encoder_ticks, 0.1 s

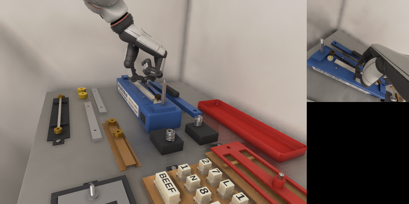R joints -7 6 96 -33 52 26, 679 43 78, 2 7 -100, 93 -37 0, 0, tips 25 56 153, 27 73 156, 9 61 98, -14 58 88, -30 56 79. Torso joints 326. Base. Camera 270 -430 266, 64 67 -38, 73 -68 5
1974,2112,3143,1671,2645,2340,0,25,56,153,27,73,156,9,61,98,-14,58,88,-30,56,79,326,0,0,2048

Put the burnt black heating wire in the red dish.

1964,2119,3104,1639,2700,2320,1,25,57,152,27,72,155,9,62,99,-14,58,88,-29,56,80,326,0,0,2048
